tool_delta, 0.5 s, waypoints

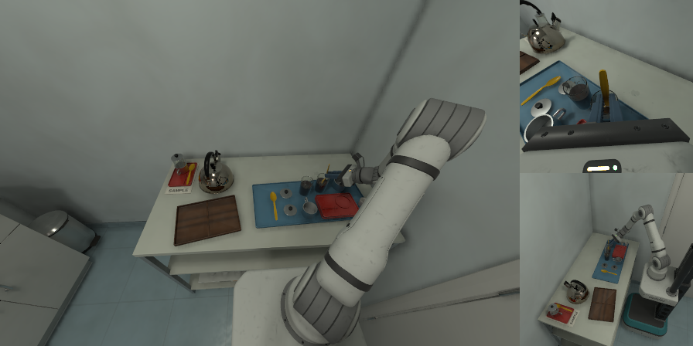R 330 606 570, -62 56 56, 67 0 74, 10. Base. Camera 1571, 0 72 69, 100 0 0

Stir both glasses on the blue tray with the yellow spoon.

R496490494500499501496 B500500500
